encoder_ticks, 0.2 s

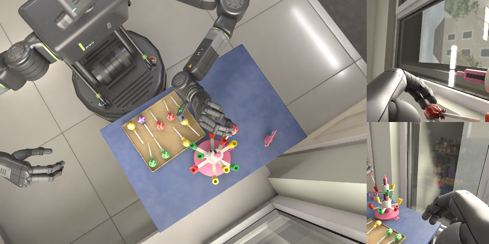R joints 123 102 -68 119 -57 60 -155, 401 -329 1063, 22 63 -74, 93 8 35, 47, tips 15 16 124, 23 77 126, 7 78 125, -10 40 66, -21 39 60. L joints 101 33 -93 109 -44 -75 59, 658 87 1047, 93 33 14, -9 60 -80, 20, tips 15 -29 124, 24 -63 126, 6 -65 125, -10 -43 56, -22 -42 51. Torso joints 126. Camera 667 -87 1899, -13 10 -99, 67 74 -1
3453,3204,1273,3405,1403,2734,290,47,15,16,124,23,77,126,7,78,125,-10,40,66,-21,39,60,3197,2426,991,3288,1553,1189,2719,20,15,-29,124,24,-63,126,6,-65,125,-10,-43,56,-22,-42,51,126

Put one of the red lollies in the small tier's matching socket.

3453,3204,1273,3405,1404,2734,290,47,15,16,124,23,77,126,7,78,126,-10,40,66,-21,39,60,3196,2427,991,3289,1552,1189,2719,6,16,-47,119,23,-53,123,6,-57,122,-10,-43,56,-21,-42,51,126
